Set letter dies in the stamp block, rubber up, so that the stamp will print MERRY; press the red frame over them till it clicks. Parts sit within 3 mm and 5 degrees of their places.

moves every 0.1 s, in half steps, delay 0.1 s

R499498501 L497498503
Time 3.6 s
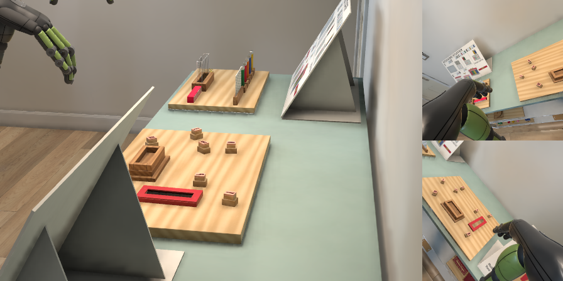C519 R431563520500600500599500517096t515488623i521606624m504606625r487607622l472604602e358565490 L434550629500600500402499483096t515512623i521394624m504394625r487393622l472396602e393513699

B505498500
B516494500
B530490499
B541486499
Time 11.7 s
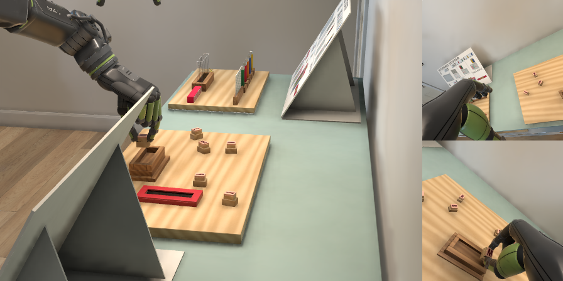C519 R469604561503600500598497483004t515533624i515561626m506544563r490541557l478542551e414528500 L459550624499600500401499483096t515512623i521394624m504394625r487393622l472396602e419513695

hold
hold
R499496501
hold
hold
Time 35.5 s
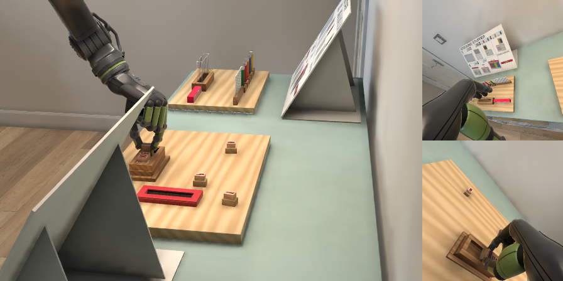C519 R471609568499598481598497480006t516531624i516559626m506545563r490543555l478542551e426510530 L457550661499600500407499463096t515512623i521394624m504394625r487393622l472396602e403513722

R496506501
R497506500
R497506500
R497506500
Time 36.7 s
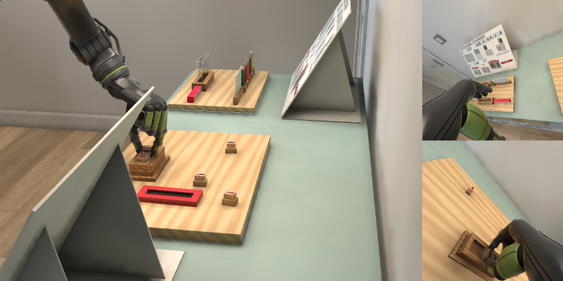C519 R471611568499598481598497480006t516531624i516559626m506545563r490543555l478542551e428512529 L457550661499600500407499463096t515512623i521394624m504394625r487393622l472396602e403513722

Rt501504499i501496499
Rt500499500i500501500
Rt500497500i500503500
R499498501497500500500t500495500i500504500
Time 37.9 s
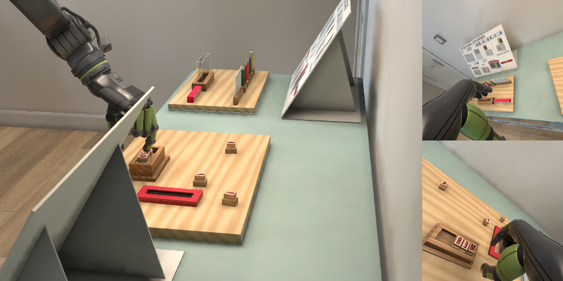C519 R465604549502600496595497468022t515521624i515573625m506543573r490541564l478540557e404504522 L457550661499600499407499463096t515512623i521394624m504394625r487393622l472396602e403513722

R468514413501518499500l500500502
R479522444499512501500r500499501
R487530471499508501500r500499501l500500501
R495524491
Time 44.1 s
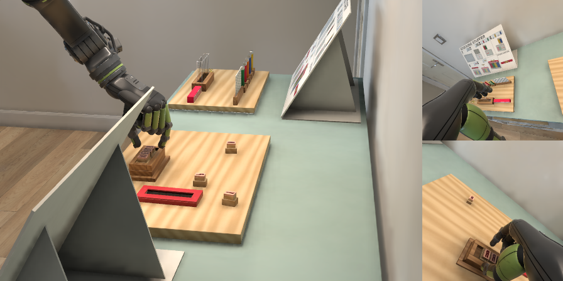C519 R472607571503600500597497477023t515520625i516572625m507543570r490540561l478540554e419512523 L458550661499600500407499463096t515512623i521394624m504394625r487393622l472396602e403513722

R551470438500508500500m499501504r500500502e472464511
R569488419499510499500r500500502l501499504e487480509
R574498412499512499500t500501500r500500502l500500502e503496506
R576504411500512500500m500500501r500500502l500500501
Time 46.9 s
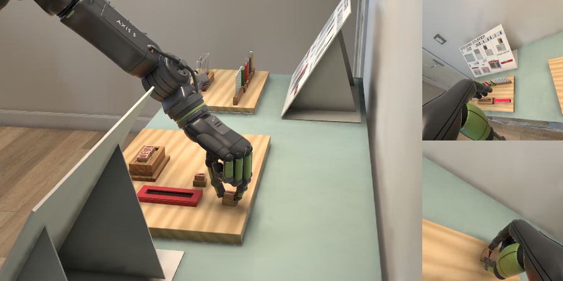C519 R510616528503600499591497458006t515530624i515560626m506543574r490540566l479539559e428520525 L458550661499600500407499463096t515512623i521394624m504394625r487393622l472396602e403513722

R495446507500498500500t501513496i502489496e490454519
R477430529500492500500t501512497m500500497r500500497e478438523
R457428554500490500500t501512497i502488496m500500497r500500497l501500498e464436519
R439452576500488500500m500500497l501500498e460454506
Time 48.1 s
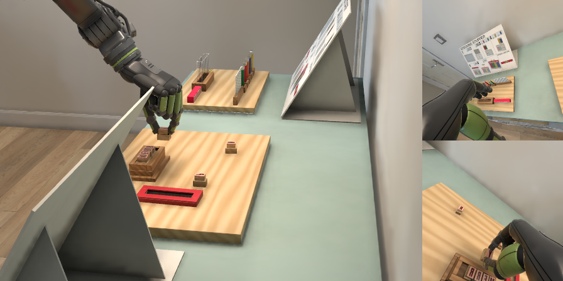C519 R477602570504600499597496478005t515532624i516559626m506544564r490541558l479540552e418505527 L457550661499600500407499463096t515512623i521394624m504394625r487393622l472396602e403513722

R474522534501496501500
R488516516r499501499l500501499
hold
hold
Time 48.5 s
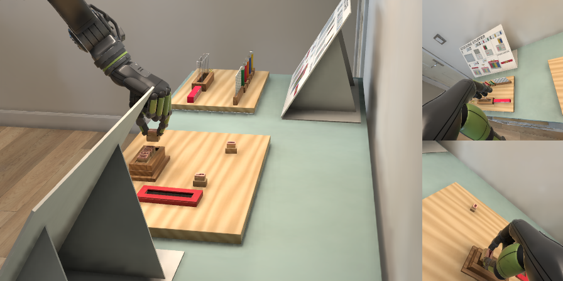C519 R473605577503600499598497480005t515532624i516559626m506545563r490542556l478542551e423509527 L458550661499600500407499463096t515512623i521394624m504394625r487393622l472396602e403513722

hold
R496498501
R496500498500502500500
R495502497
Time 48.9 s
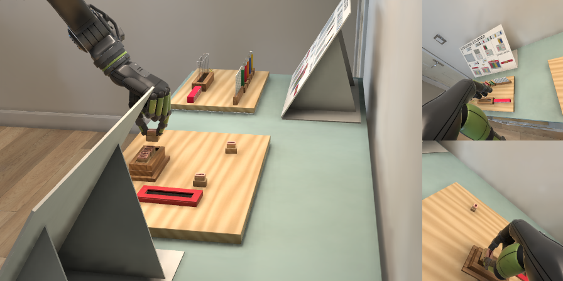C519 R473605577503600500598497480005t515532624i516559626m506545563r490542556l478542551e423510527 L457550661499600500407499463096t515512623i521394624m504394625r487393622l472396602e403513722

R493502498500502500500
R493502498499502499500
R496504498
R497506500
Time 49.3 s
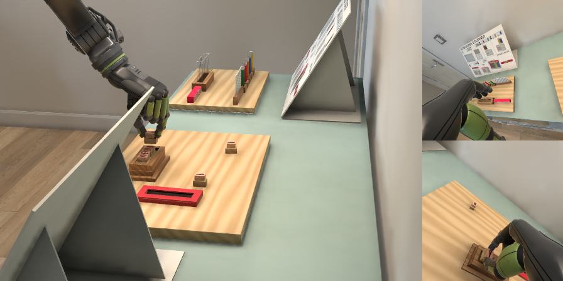C519 R472606576503600499598496478005t515532624i516559626m506545563r489542556l478542551e423510527 L457550661499600500407499463096t515512623i521394624m504394625r487393622l472396602e403513722

R499508501
R499508501
R499506501
R499506501
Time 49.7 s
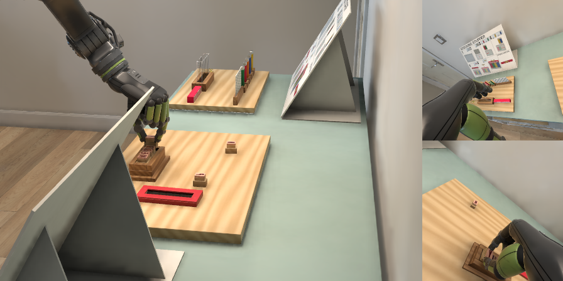C519 R472608576503600499598496479005t515532624i516559626m506545563r489542556l478542551e424513526 L458550661499600500407499463096t515512623i521394624m504394625r487393622l472396602e403513722

R497508503t502513496i502489496r500501500
R497508503e507504502
R497506500
R497508500
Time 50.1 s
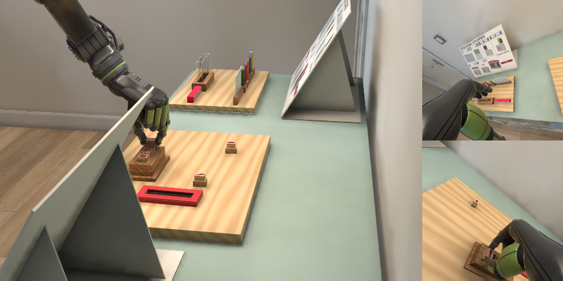C519 R472610576504600499598496478005t515532624i516560625m506545563r490543556l478542551e425514526 L457550661499600500407499463096t515512623i521394624m504394625r487393622l472396602e403513722

R499496501
hold
R497492503
hold
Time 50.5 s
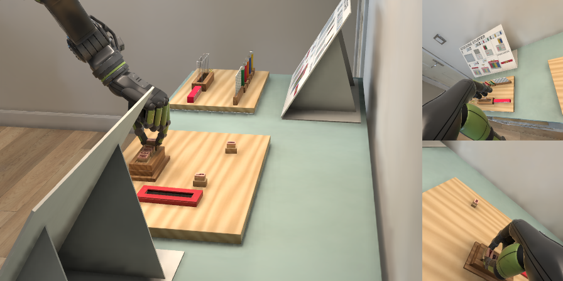C519 R472610576504600499598496478005t515532624i516560625m506545563r490543556l478542551e425514526 L458550661499600500407499463096t515512623i521394624m504394625r487393622l472396602e403513722

hold
hold
R499496501
R499490501
R497488500
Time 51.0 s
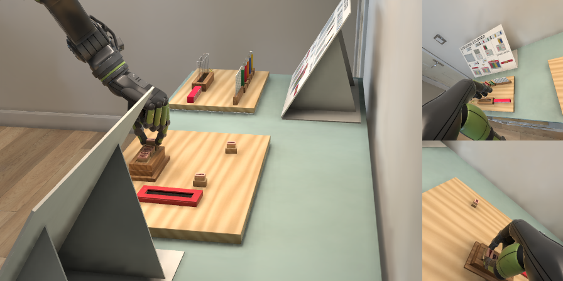C519 R472610576503600499598496478005t515532624i516560625m506545563r490543556l478542551e425514526 L458550661499600500407499463096t515512623i521394624m504394625r487393622l472396602e403513722

R496494501
R497502503
R499506501
R499506501
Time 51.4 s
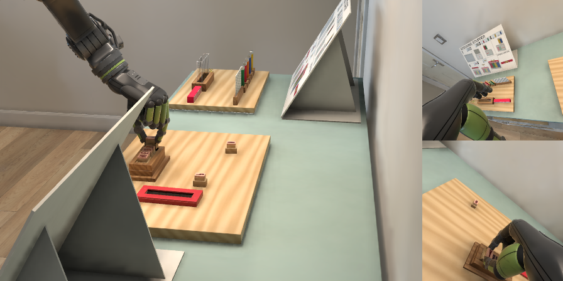C519 R472609576504600499598496479005t516532624i516560625m506545563r490543556l478542551e425513526 L457550661499600500407499463096t515512623i521394624m504394625r487393622l472396602e403513722

R499506501
R497506503
R499508501
R497506500
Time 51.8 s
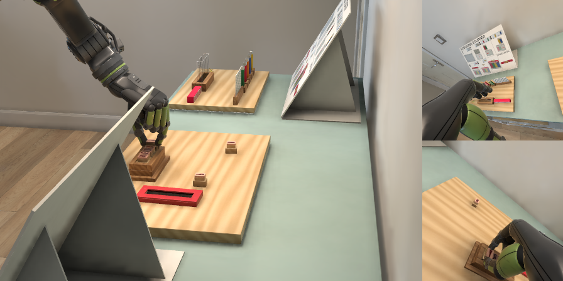C519 R472611576504600499598496479005t515532624i516560625m506545563r490543556l478542551e426515526 L457550661499600500407499463096t515512623i521394624m504394625r487393622l472396602e403513722

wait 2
Rt502511497
hold
Rt502508498i501491497
Rt500503499i500497499
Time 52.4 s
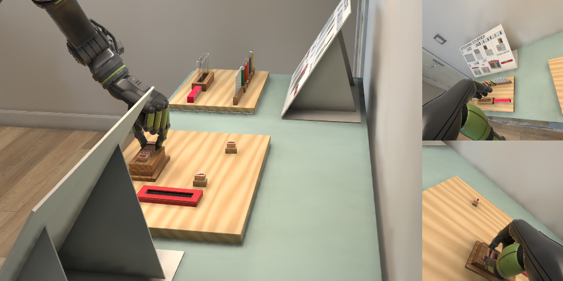C519 R472611576504600499598496479005t515532624i516560625m506545563r490543556l478542551e426516526 L457550661499600500407499463096t515512623i521394624m504394625r487393622l472396602e403513722

R499500501503500500500t500499500i500501500
Rt500497500i500503500
R496500501499500501500t500494500i500504500
R496498501497500500500t501481500i500517499m500498503r500498503l501498503
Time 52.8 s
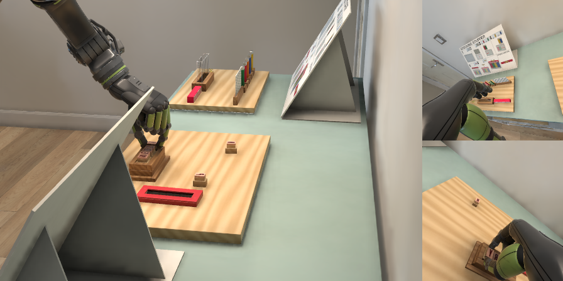C519 R472611576503600501598497478007t515532624i516563626m506545563r490543556l478542551e426516525 L457550661499600500407499463096t515512623i521394624m504394625r487393622l472396602e403513722

R499494501t500469500i499523500m500497505r500497504l500499503
R499474499500504500500t500475500m500499509r500498506l501498506
R500456492500512500500t500491500l500499504
R506456468500538500500t499502500m500501505e482462513
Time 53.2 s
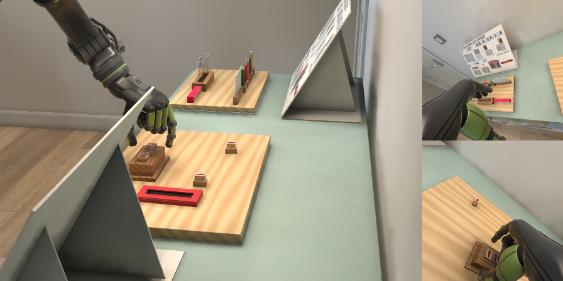C519 R472610576503600499597497477043t515505624i515585626m506542568r490540560l478540554e425514526 L458550661499600500407499463096t515512623i521394624m504394625r487393622l472396602e403513722

R513470443501566501500m500501503r500500502l500500502e496472517
R520486426501580501500t500502500r500500502e506490513
R521500416501584501500r500500502l501500502e514502509
R522504411501584501500r500500502
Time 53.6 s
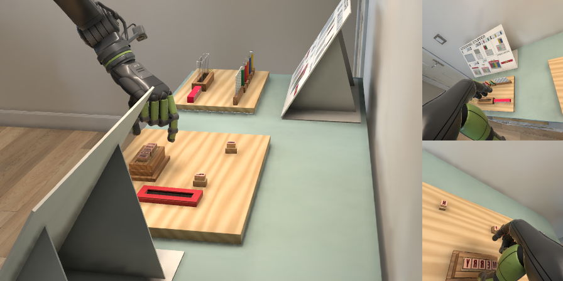C519 R475603565502600499580498440043t515507624i515587626m506544574r490540564l478540558e423509528 L457550661500600499407499463096t515512623i521394624m504394625r487393622l472396602e403513722

R520502412499584501500
R519504413499584501500
R517506417500582500500
R515512427500574500500e527522506
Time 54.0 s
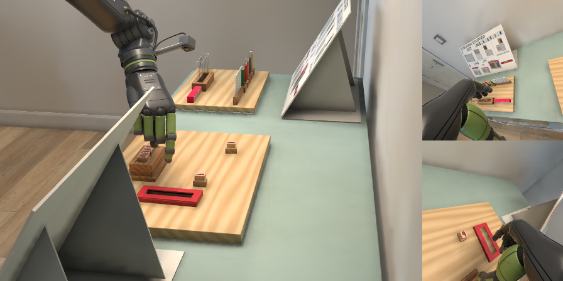C519 R480605546500600499530499405043t515507624i515587626m506544574r490540566l479539559e427512529 L458550661499600500407499463096t515512623i521394624m504394625r487393622l472396602e403513722

R511520444500562500500e531522510
R507526466499544499500
R501528486499528499500
R497518497
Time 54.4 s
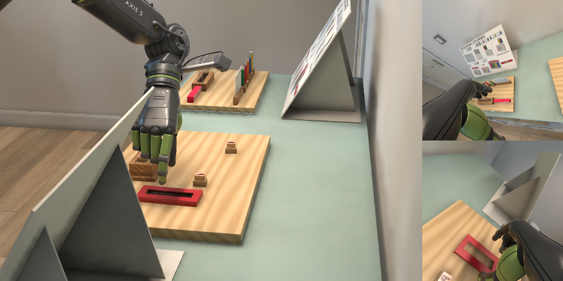C519 R483609534500600499484499401043t515507624i515587626m506544574r490540566l479539559e433516530 L458550661499600500407499463096t515512623i521394624m504394625r487393622l472396602e403513722

R497504500500502500500
R497498500500500500500
hold
R499498501
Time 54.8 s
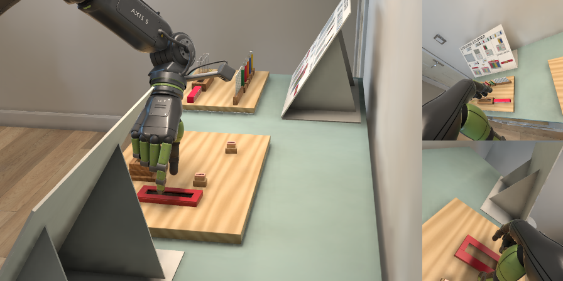C519 R483612533500600499479499402043t515507624i515587626m506544574r490540566l479539559e434518531 L457550661499600500407499463096t515512623i521394624m504394625r487393622l472396602e403513722

R501502501
R501508501
R499518501
R499526501
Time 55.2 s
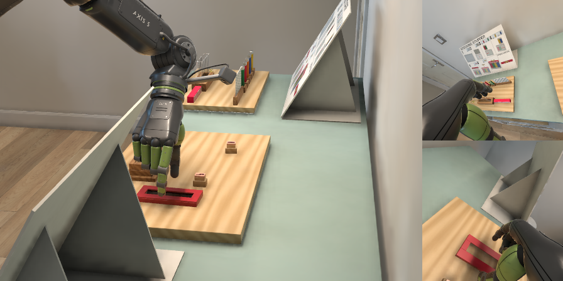C519 R483614533500600499479499402043t515507624i515587626m506544574r490540566l479539559e436519531 L458550661499600500407499463096t515512623i521394624m504394625r487393622l472396602e403513722

R499526501
R499520501
hold
R496500501
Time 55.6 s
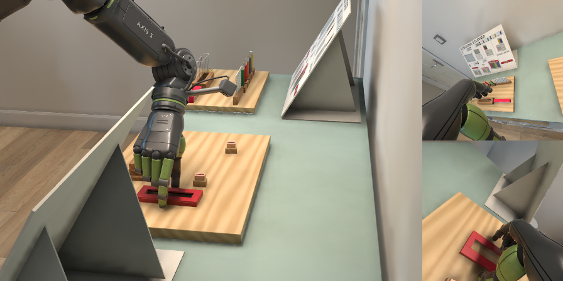C519 R483619533500600499479499402043t515507624i515587626m506544574r490540566l479539559e438522532 L458550661499600500407499463096t515512623i521394624m504394625r487393622l472396602e403513722

hold
hold
R499498501t499505500i500496500
R499496501499500499500
Ri500496500
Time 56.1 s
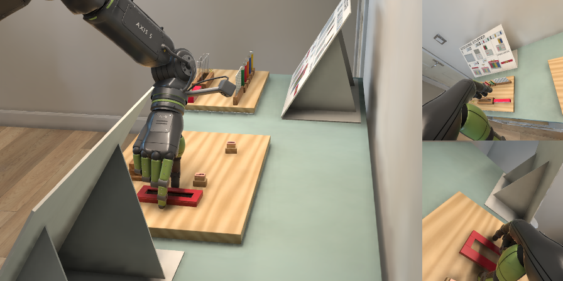C519 R483619533500600499479499402043t516507624i515586626m506544574r490540566l479539559e438522532 L457550661499600500407499463096t515512623i521394624m504394625r487393622l472396602e403513722

R497498500500500500500t500505500i500496500
Ri500496500
Rt500504500i500496500
Rt500504500i500495500
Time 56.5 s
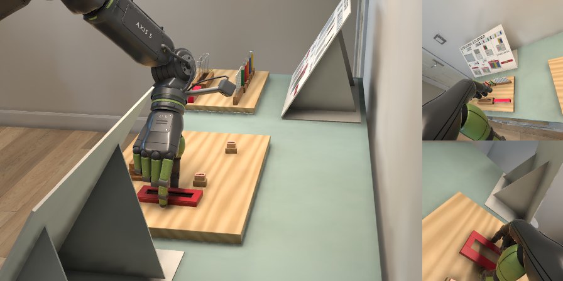C519 R483619533500600499479499402035t515512624i515581626m506544574r490540566l479539559e437522532 L457550661499600500407499463096t515512623i521394624m504394625r487393622l472396602e403513722

R499498501t500504500i500495500
Rt500504500i500494500
R499494501t501502500i501497499
R499476501t501506500i501493499m500500498r500500499l500500499
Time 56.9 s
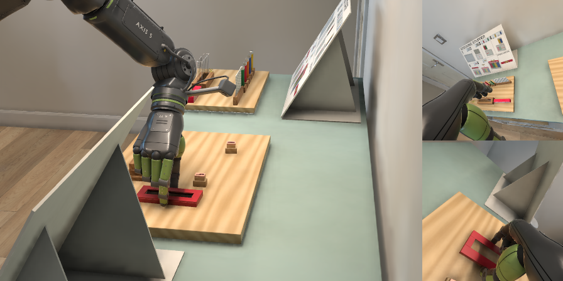C519 R483619533500600499479499402031t515514624i515577626m506544574r490540566l479539559e438522532 L458550661499600500407499463096t515512623i521394624m504394625r487393622l472396602e403513722

R497452503500496500500t501511499i501489498m500500497r500500497l500500497
R496434504499472501500t501512498m500500497
R494428508499446501500t500513498i501488498m500500497r500500497
R487438528500430500500m500500497r500500497l501501498e439460477
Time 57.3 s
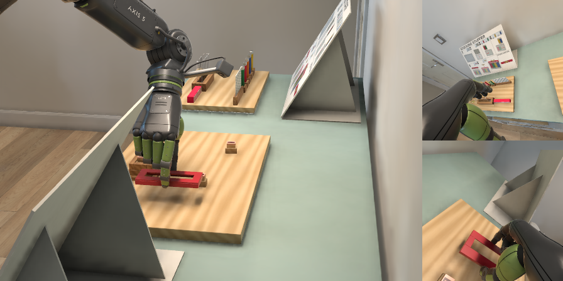C519 R483607534500600499499499400029t515516624i515576625m506544571r490540563l478540556e429515528 L458550661499600499407499463096t515512623i521394624m504394625r487393622l472396602e403513722

R480458550500422500500m500500497l501501498e446464484
R477476564497420500500m500500497r500500497l501501498e457474488
R476490572499420499500m500500497r500501497l500500498e462484488
R475498574500418500500e464488487
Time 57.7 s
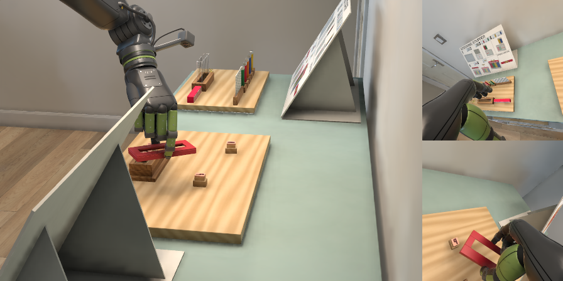C519 R479601544501600498548498412029t515516624i515576625m506544567r490540560l479541554e421510526 L457550661499600499407499463096t515512623i521394624m504394625r487393622l472396602e403513722

R473498572500418500500m500500497r500501497l500500498e464490487
R472498571500420500500e468492488
R474500569500424500500e472496490
R480510558500436500500m500501498r500501499l500501499e486506488
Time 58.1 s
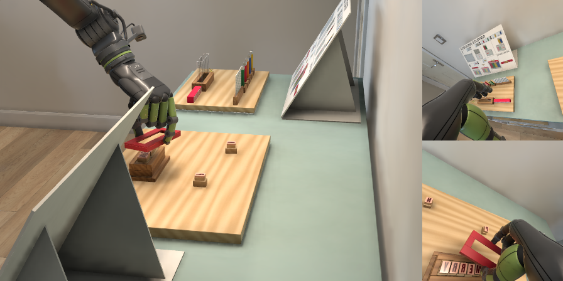C519 R474602560501600499589499455029t515516624i515576625m506544564r490541557l478541552e414508523 L457550661499600500407499463096t515512623i521394624m504394625r487393622l472396602e403513722

R482524546500452500500e501520486
R489534529503474500500e514532485
R494536514
R498522504500500500500
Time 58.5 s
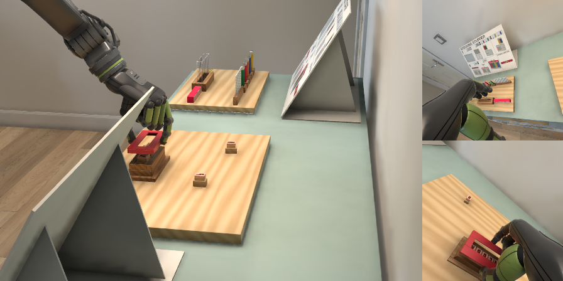C519 R471607568501600500599499483029t515516624i515576625m506545562r490542556l478542551e414511521 L457550661499600500407499463096t515512623i521394624m504394625r487393622l472396602e403513722

hold
hold
hold
R497498500501500501500
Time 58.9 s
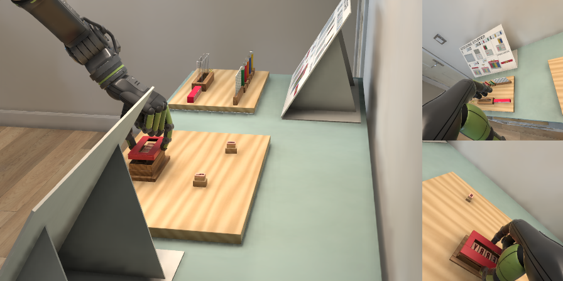C519 R471609568501600500599499483029t515516624i515576625m506545562r490542556l478542551e416515520 L457550661499600500407499463096t515512623i521394624m504394625r487393622l472396602e403513722

R502502496502498514500
R506504495504498523500
R504504499503500519500
R500502503502500509500
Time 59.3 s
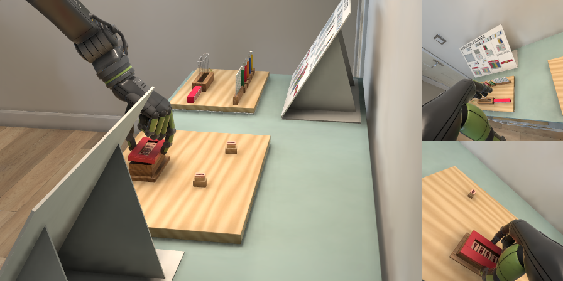C519 R472610567490599502598510484029t515516624i515576625m506545562r490542556l478542551e417512522 L457550661499600500407499463096t515512623i521394624m504394625r487393622l472396602e403513722

R494502503
R490500501499500499500
R489502499496500487500
R493502501496500477500
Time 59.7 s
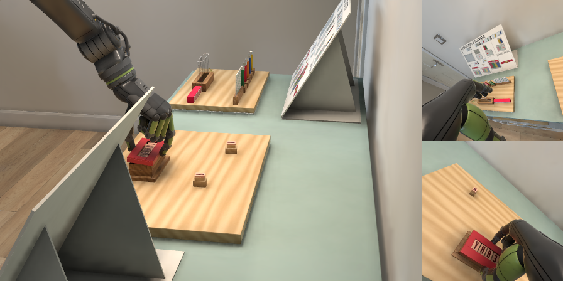C519 R471611567489599501598511484029t515516624i515576625m506545562r490542556l478542551e418511523 L457550661499600500407499463096t515512623i521394624m504394625r487393622l472396602e403513722

R497502503497500479500
R500502503498500489500
R499504501
R497506503
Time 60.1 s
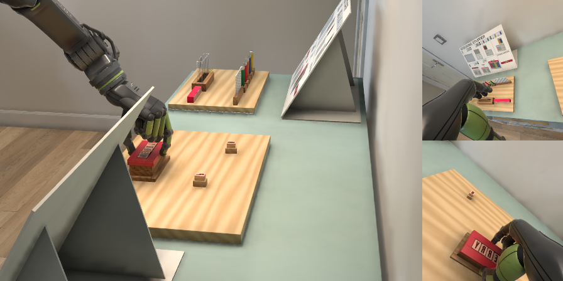C519 R471612568501600500599499484030t515516624i515576625m506545562r490542556l478542551e416517519 L457550661500600500407499463096t515512623i521394624m504394625r487393622l472396602e403513722

R496506501
R500496500
hold
hold
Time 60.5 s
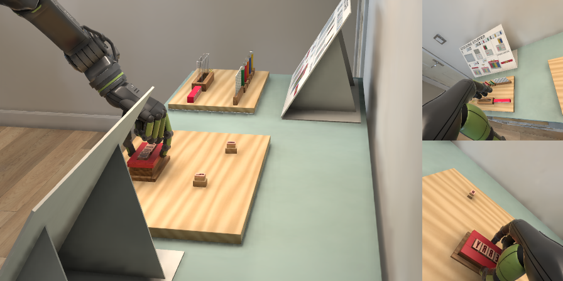C519 R471612567501600500599499484030t515516624i515576625m506545562r490542556l478542551e417518518 L458550661499600500407499463096t515512623i521394624m504394625r487393622l472396602e403513722

hold
hold
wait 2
R497496503
R496496504
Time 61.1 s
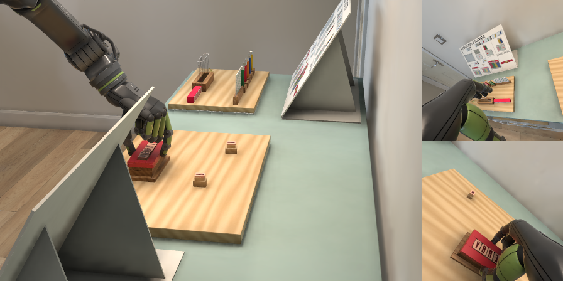C519 R471612567501600500599499484030t515516624i515576625m506545562r490542556l478542551e416518518 L457550661499600500407499463096t515512623i521394624m504394625r487393622l472396602e403513722

R496498504500498500500
R497502503
R499504501
R499504501
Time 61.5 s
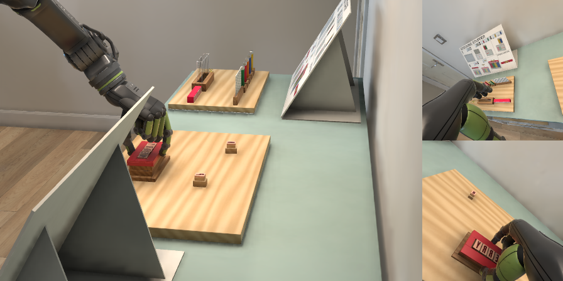C519 R471612568501600500599499485030t515516624i515576625m506545562r490542556l478542551e416518518 L457550661499600500407499463096t515512623i521394624m504394625r487393622l472396602e403513722

hold
hold
R497498500501500499500t501511499i501489499r500501500
Rt501505500i501495500
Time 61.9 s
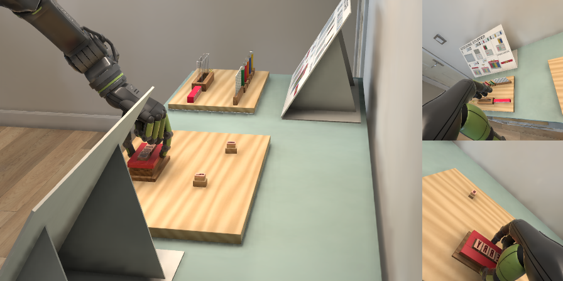C519 R471613568501600500599499485030t515516624i515576625m506545562r490542556l478542551e417519518 L457550661499600500407499463096t515512623i521394624m504394625r487393622l472396602e403513722

Rt500499500i500501500r500499500
R499498501t500497500i500502500r500499500
Rt500496500i500503500
R499494501
R497484503t500499500i500503500m500499502r500500501l500499501
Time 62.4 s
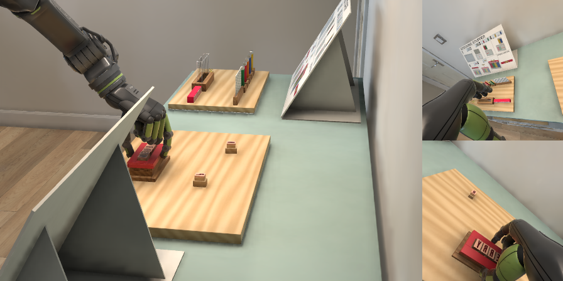C519 R471613568501600500599499485034t515513624i515578626m506545562r490542556l478542551e416519518 L457550661499600500407499463096t515512623i521394624m504394625r487393622l472396602e403513722

R497474503m500499506r500498503l501498503
R497478503m500498507r500499506l501498505
R497490503499500501500m500499507
Rm500500506r500500503
